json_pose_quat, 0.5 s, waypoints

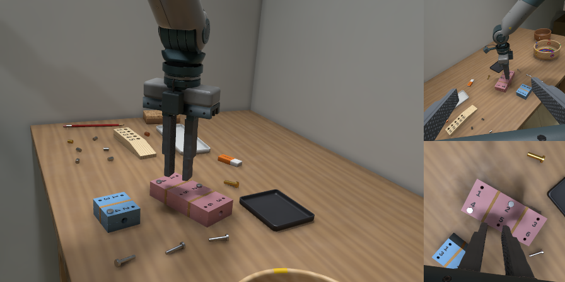R 636 -513 79, 1 0 -100, 0 -100 0, 26. L 601 -125 415, 20 -86 -47, -98 -19 -7, 128. Camera 11 -798 392, 89 32 -34, 36 -93 7
{"right": {"position": [0.636, -0.513, 0.079], "rotation": [0.001, 1.000, 0.000, 0.003], "gripper": 0.026}, "left": {"position": [0.601, -0.125, 0.415], "rotation": [0.305, 0.649, -0.560, 0.416], "gripper": 0.128}}

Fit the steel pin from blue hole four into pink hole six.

{"right": {"position": [0.533, -0.454, 0.074], "rotation": [0.000, 1.000, 0.000, 0.000]}, "left": {"position": [0.602, -0.125, 0.414], "rotation": [0.304, 0.649, -0.560, 0.416]}}
